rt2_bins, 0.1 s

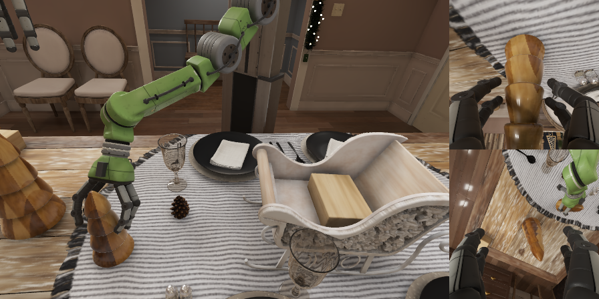R 688 -68 446, 0 0 -100, 26 97 0, 126, tips 18 -74 147, 18 74 147, -18 74 147, -18 -74 147. L 732 203 106, 54 31 -79, -50 87 0, 76, tips 18 46 147, 18 -46 146, -18 -45 146, -18 46 146. Camera 828 622 548, -64 -52 -56, -65 76 3

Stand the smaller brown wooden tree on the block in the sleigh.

0 128 128 128 128 128 128 0 128 128 128 128 128 128 128 128 128 128 128 128 128 128 128 128 128 128 110 128 126 128 128 131 128 128 131 128 128 125 127
